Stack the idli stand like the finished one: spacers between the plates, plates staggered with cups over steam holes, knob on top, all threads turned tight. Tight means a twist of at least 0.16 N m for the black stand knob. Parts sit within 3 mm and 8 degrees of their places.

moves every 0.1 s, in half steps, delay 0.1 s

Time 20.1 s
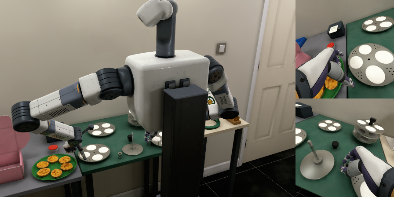C523 R500723618462591483459500591004t515534624i515562625m506543573r490540565l479539558e605652584 L406719576519596519568501427072t515512623i515394624m506456574r490460566l479461560e383621492

R512504508t501510497i502490497m500500498r500501498l500500499
R506506505t500507498i501493498m500500497r500500497l501500497
R502506501t500502500i500498500m500500497r500500497
R500504500t499498501m500500497r500500497l500500498
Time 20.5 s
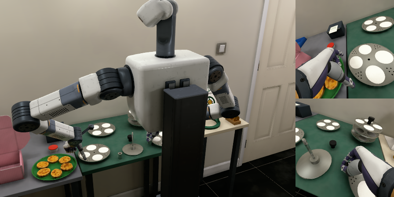C523 R501724619462591483459500591000t515540623i516555624m506543571r490540563l479539556e605652584 L406719576519596519568501427072t515512623i515394624m506456574r490460566l479461560e383621492

Rm500500497r500501498l500501498
Rt500494501i499505501m500499503r500500502l500499502
Rm500500505r500499503
Rr500499503
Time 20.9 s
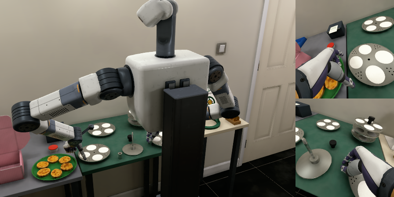C523 R501724619462591483459500591001t515535624i516559625m506543572r490540563l479539557e605652584 L406719576519596519568501427072t515512623i515394624m506456574r490460566l479461560e383621492

Rr500500502l500500502
hold
Rt500497500i500502500r500501501
Rt500485500i500514500r500501501
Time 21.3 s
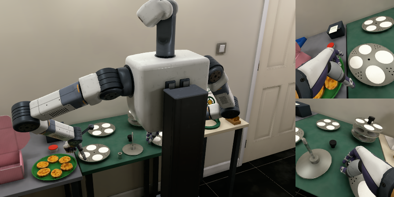C523 R501724619462591483459500591004t515533624i515561625m506544574r490540565l479539559e605652584 L406719576519596519568501427072t515512623i515394624m506456574r490460566l479461560e383621492

Rt500478500i500521500
hold
hold
Rt500497500
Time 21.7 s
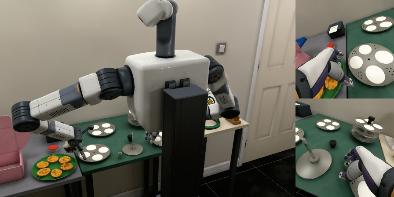C523 R501724619462591483459500591035t515512624i515581625m506544574r490540566l479539559e605652584 L406719576519596519568501427072t515512623i515394624m506456574r490460566l479461560e383621492

hold
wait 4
R500498500
R500494500
R500488500
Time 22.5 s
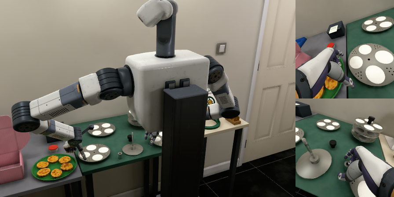C523 R501724619462591483459500591037t515511624i515582625m506544574r490540566l479539559e605652584 L406719576519596519568501427072t515512623i515394624m506456574r490460566l479461560e383621492

R500480500
R500472500
R500468500
R500474500
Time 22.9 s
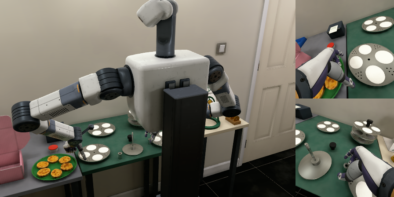C523 R501718619462591483459500591037t515511624i515582625m506544574r490540566l479539559e607650585 L406719576519596519568501427072t515512623i515394624m506456574r490460566l479461560e383621492

hold
hold
hold
R486494504 L500500503
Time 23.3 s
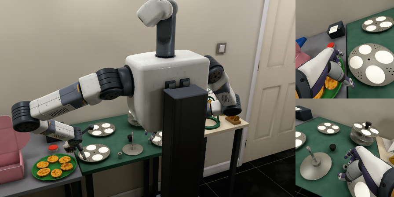C523 R501717619462591483459500591037t515511624i515582625m506544574r490540566l479539559e607649586 L406719576519596519568501427072t515512623i515394624m506456574r490460566l479461560e383621492

R468490510501500498500 L500500503500502500500
R449490517507500485500 L499500504
R433494519512500471500 L499502504500504500500
R424496522517500462500e389524537
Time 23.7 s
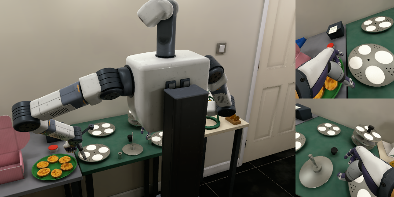C523 R492715622472595487459500591037t515511624i515582625m506544574r490540566l479539559e596653590 L406719577519596518567501425072t515512623i515394624m506456574r490460566l479461560e383621492

R420496523519500459500 L499502502500504500500
R424496522516500463500 L500502503
R435496518512500474500 L500502503500502500500
R453498515507498485500
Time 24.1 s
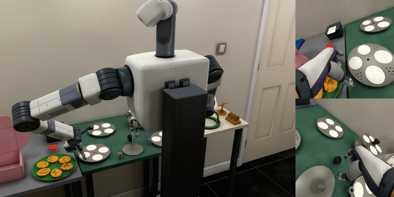C523 R476715627498600499459500591037t515511624i515582625m506544574r490540566l479539559e571656596 L406719577520596518565501424072t515512623i515394624m506456574r490460566l479461560e383621492

R470500511
R486500504 L503500500
R496500502
hold
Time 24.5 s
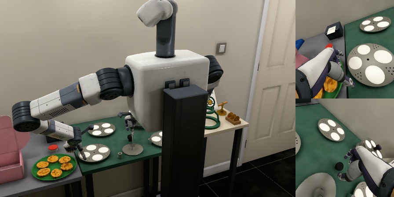C523 R472715629500600500458500591037t515511624i515582625m506544574r490540566l479539559e565656596 L406719577520596518565501424072t515512623i515394624m506456574r490460566l479461560e383621493

R500500500
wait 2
R500506500
R502512501
R503518500
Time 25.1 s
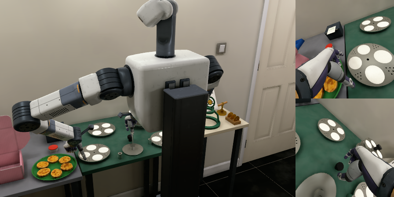C523 R472716629500600500458500591037t515511624i515582625m506544574r490540566l479539559e565656596 L406719577520596518565501424072t515512623i515394624m506456574r490460566l479461560e383621493

R501524498
R500526500500502500500
R500524500
R500520500
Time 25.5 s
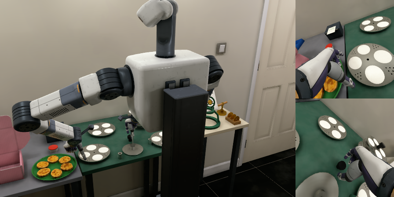C523 R472721629500600500459500591037t515511624i515582625m506544574r490540566l479539559e564658594 L406719577520596518565501424072t515512623i515394624m506456574r490460566l479461560e383621493

R500516500e499498502
hold
R502502501
hold
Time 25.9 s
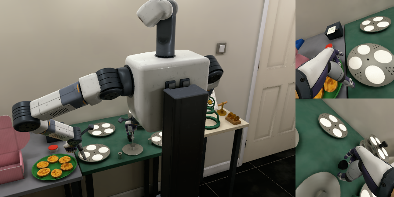C523 R472723629500600500459500591037t515511624i515582625m506544574r490541566l479539559e564657594 L406719577520596518565501424072t515512623i515394624m506456574r490460566l479461560e383621493

hold
Rt500513500i500488500
hold
Rt500512500i500488500
Rt500509500i500495500
Rt500498500i500499500
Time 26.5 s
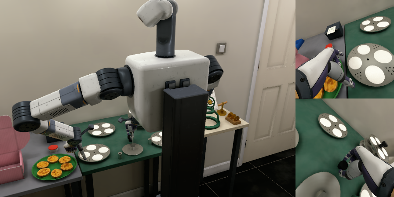C523 R472723629500600500459500591019t515523625i515570626m506544574r490540566l479539559e564657594 L406719577520596518565501424072t515512623i515394624m506456574r490460566l479461560e383621493

Rt500502499i500494499m500500499r500500499
Rt501508498i501488497m500500497r500500497l501501498
Rt501514496i501486496
R500498500m500500497r500500497l501500497
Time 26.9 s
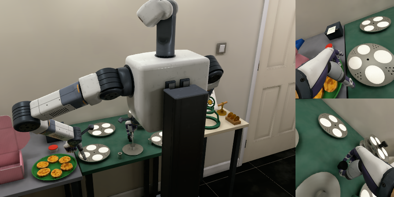C523 R472723629500600500459500591018t515523624i515568625m507544573r491541565l479539559e564657594 L406719577520596518565501424072t515512623i515394624m506456574r490460566l479461560e383621493

R500496500t501515497i502487497m500500497r499500497l500500498
R502494504m500500497l500500498
R502494510m500500497r500500497l500500498
R502496513m500500497l500501498
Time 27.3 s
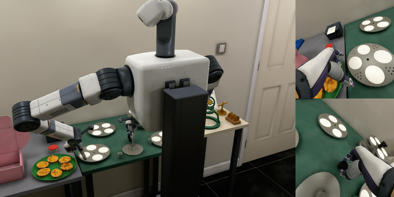C523 R473722630500600500459500591017t515524624i515568625m507544568r490540561l479539555e564657595 L406719577520596518565501424072t515512623i515394624m506456574r490460566l479461560e383621493

R504502514i501485496m500500497r500501497l500501498
R502504510
R502504504m500500497r500501498l500501498
R500504500
